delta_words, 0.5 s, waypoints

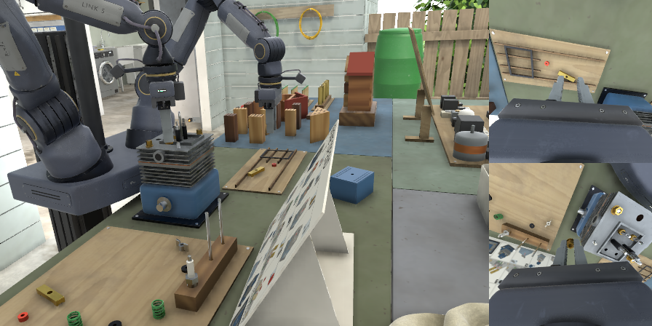R -179 231 841, 0 100 0, -18 0 98, 13. L 65 308 1151, 0 100 0, -26 0 -96, 26. Base. Camera 462, -2 34 94, 100 5 0

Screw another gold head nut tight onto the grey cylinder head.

R right 9 up 11 away 60 ccw 10 close 13 B500500500
